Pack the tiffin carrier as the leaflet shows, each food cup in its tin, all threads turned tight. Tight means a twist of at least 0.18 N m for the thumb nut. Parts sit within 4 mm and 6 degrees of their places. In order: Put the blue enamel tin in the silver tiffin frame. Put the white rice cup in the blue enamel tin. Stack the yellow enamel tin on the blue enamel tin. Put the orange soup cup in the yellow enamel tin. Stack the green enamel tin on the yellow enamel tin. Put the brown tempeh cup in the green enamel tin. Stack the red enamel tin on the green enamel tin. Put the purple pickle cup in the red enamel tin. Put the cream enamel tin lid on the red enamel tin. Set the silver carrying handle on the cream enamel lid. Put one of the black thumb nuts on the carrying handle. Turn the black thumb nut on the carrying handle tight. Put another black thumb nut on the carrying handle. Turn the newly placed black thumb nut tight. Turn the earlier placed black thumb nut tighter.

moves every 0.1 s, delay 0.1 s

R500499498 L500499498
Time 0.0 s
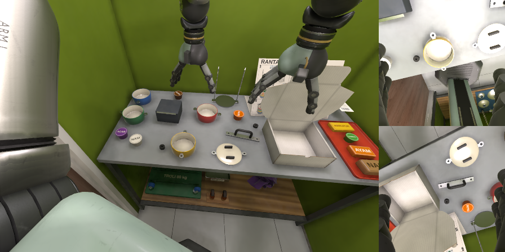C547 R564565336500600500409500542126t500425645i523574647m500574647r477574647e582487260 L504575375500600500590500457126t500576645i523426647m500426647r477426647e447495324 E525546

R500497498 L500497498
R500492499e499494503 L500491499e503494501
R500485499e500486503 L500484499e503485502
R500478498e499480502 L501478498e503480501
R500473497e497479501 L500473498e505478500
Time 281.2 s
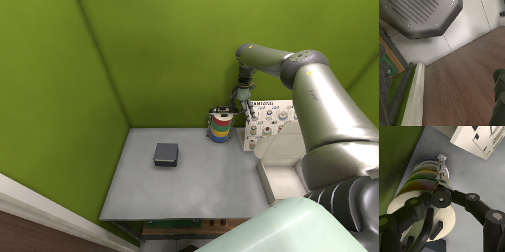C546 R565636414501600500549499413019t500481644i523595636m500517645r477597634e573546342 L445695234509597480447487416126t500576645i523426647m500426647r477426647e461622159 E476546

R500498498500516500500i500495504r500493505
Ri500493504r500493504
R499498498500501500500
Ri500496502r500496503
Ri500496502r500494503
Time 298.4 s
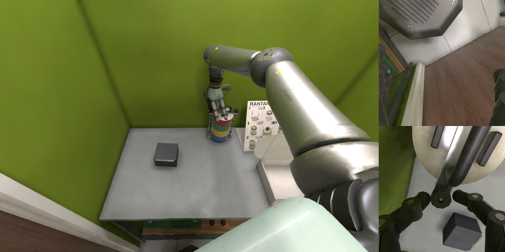C546 R531636414500600500537500407024t500478645i523602630m500520647r477600631e553545344 L445695234509597480447487416126t500576645i523426647m500426647r477426647e461622159 E476546

R500499498500545500500t500505499i500499500m500491497r500501499
R500499498500552500500t500510496i500496503m500483493r500498501
R500499498500551500500t500509497m500484494r500498502e496504501
R499498498501542500500t500503499i500502498m500495499r500501499
R499498498500529500500t500499501i500506495m500502501r500504497e498499501
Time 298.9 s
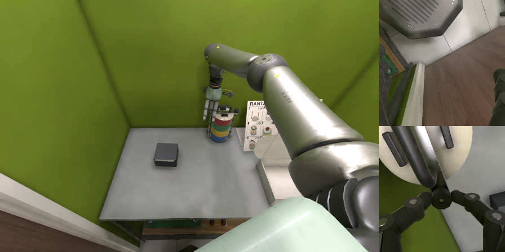C546 R531637414500600500457500410020t500480644i523595636m500517646r477596635e552548344 L445695234509597480447487416126t500576645i523426647m500426647r477426647e461622159 E476546

R500498498500515500500t500498501
Rt500498500i500506495m500502500
R500499498t500498500m500502500
Rt500496500m500503500
Rt500497500m500503500
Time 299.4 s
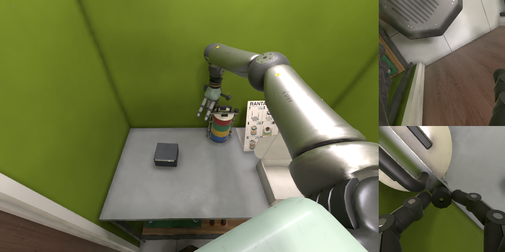C546 R531636414500600500440500420028t500476645i523602630m500521647r477600632e552547344 L445695234509597480447487416126t500576645i523426647m500426647r477426647e461622159 E476546

Rt500499500r500501499
Rr500502498
R499499498i500501499
hold
Rr500501499
R500499498
hold
R500499498500497500500
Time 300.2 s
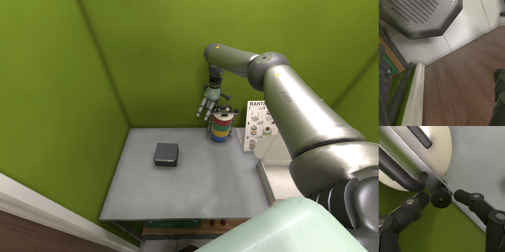C546 R531636414500600500441500420030t500475645i523601630m500523647r477602629e552547344 L445695234509597480447487416126t500576645i523426647m500426647r477426647e461622159 E476546

R501498498500492500500
R500497499500480500500
R500498498500464500500
R500499498500454500500
R501499498500451500500
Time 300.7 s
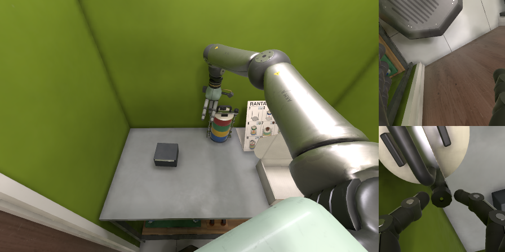C546 R531636414500600500486500401030t500475645i523601630m500523647r477602629e553545344 L445695234509597480447487416126t500576645i523426647m500426647r477426647e461622159 E476546

R500498498500451500500
R499499498500451500500e497498500
R499499498500456500500t500504500m500495500
R500499498500466500500t500505500m500494500e497503500
R500498499500479500500t500505500m500494500
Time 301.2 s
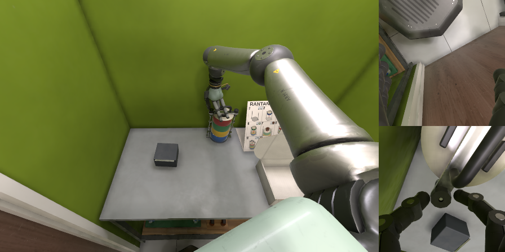C546 R531636414500600500563499423025t500478645i523601630m500520647r477602629e552543344 L445695234509597480447487416126t500576645i523426647m500426647r477426647e461622159 E476546

R501499498500493500500t500505500m500495500
R500499498501503500500t500504498i500501499m500493497
R500499498500508500500t500511496i500498501m500483493r500495504
R500499498500515500500t500515494i500495504m500476489r500494505
R500499498500525500500i500493506m500479491r500494505
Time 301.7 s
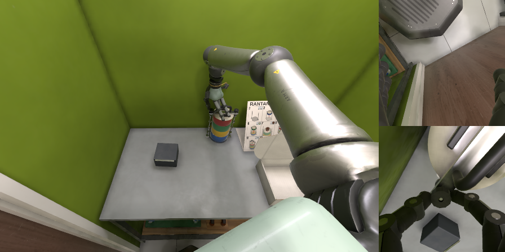C546 R531637414500600500559499419020t500480645i523597634m500517647r477599632e552544344 L445695234509597480447487416126t500576645i523426647m500426647r477426647e461622159 E476546

R500498498500530500500i500494504m500478491r500494505
R500498498500529500500i500496503m500479491r500494505
R500498498500521500500i500497502r500493505
R500498498500510500500i500495503r500493504
Ri500497502r500495503
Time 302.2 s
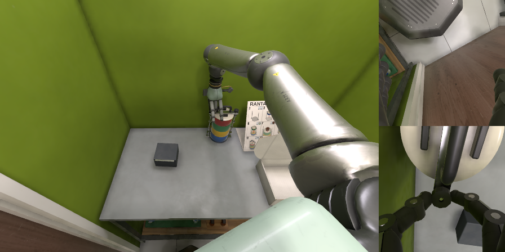C546 R531636414500600499521499402019t500480645i523590640m500517647r477589639e552546344 L445695234509597480447487416126t500576645i523426647m500426647r477426647e461622159 E476546

Ri500497502r500494503
Ri500497502r500493504
Rt500514495i500498501
Rm500480491r500494503
hold
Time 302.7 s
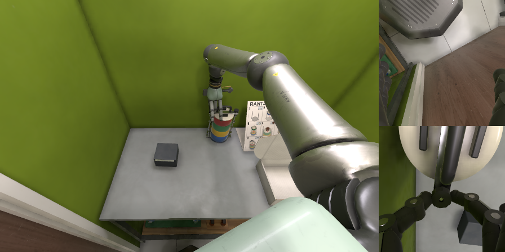C546 R531636414500600499521499402019t500480645i523586642m500517647r477581644e552546344 L445695234509597480447487416126t500576645i523426647m500426647r477426647e461622159 E476546

Ri500498501
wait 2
R500498498501523500500i500498501r500499500
R500498498501542500500
R501498498500532500500
Ri500498501
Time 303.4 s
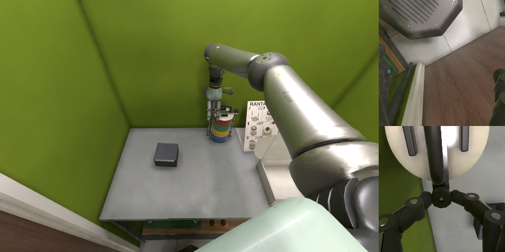C546 R531636414500600500485500401019t500480645i523583643m500517647r477578645e552548344 L445695234509597480447487416126t500576645i523426647m500426647r477426647e461622159 E476546

hold
hold
hold
hold
R500498498500523500500e498498501
R500498498500542500500
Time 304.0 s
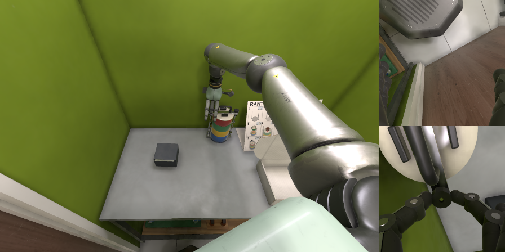C546 R531636414500600499477500403019t500480645i523582644m500517647r477578645e552548344 L445695234509597480447487416126t500576645i523426647m500426647r477426647e461622159 E476546

R500498498500531500500
R501498498500512500500
hold
hold
R500498497501523500500e502498500
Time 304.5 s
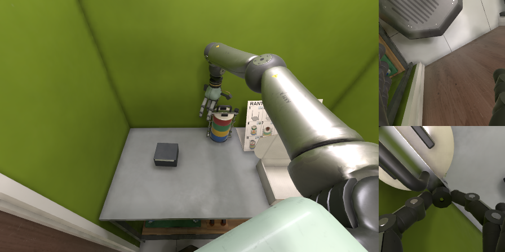C546 R532636414500600499443499418019t500480645i523582644m500517647r477578645e551548344 L445694234509597480447487416126t500576645i523426647m500426647r477426647e461622159 E476546

R500498497501542500500e501495500 Le500499502
R501498498500531500500
R501497497500512500500
hold
hold
